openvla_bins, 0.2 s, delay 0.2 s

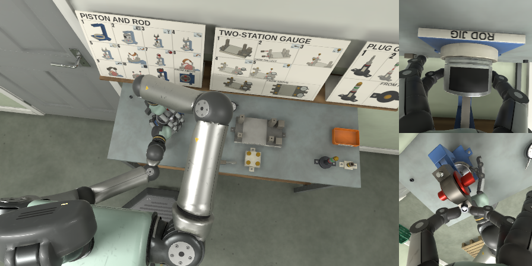R -167 -88 1153, -1 26 96, 82 56 -15, 14, tips 0 -17 129, 23 103 129, 0 15 131, -23 101 130. L -161 -74 1320, 11 -70 71, -99 -13 3, 77, tips 0 52 145, 23 -78 145, 0 -43 144, -23 -77 145. Base. Camera 1307, 0 -27 -96

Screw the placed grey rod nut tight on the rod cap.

128 127 128 129 107 53 28 128 128 128 128 128 128 128 128 128 128 128 128 128 128 128 128 128 128 126 128 128 128 128 128 128 128 128 128 128 128 128 128 128 128
